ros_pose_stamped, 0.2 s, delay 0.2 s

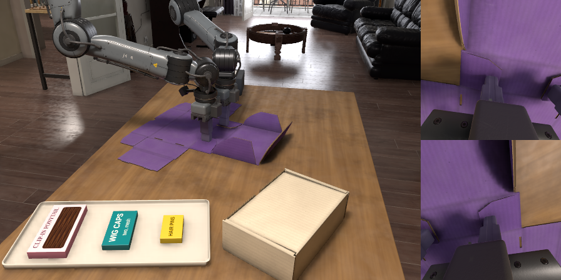R 383 -65 23, 1 1 -100, -1 -100 -1, 0. L 381 58 26, 0 0 -100, 0 -100 0, 0. Base. Camera 902 -964 552, -44 77 -46, 87 49 -1
right_pose: {position: {x: 0.3828, y: -0.0647, z: 0.0227}, orientation: {x: -1.000, y: 0.004, z: -0.003, w: 0.003}}
right_gripper: {position: 0.0000}
left_pose: {position: {x: 0.3806, y: 0.0583, z: 0.0257}, orientation: {x: 1.000, y: -0.002, z: -0.001, w: 0.001}}
left_gripper: {position: 0.0000}
base: {forward: 0.0000, left: 0.0000, turn_left: 0.000}

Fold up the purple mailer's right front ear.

right_pose: {position: {x: 0.3793, y: -0.0667, z: 0.0140}, orientation: {x: -1.000, y: 0.003, z: -0.003, w: 0.000}}
left_pose: {position: {x: 0.3167, y: 0.0492, z: 0.0569}, orientation: {x: 1.000, y: -0.003, z: -0.002, w: -0.001}}
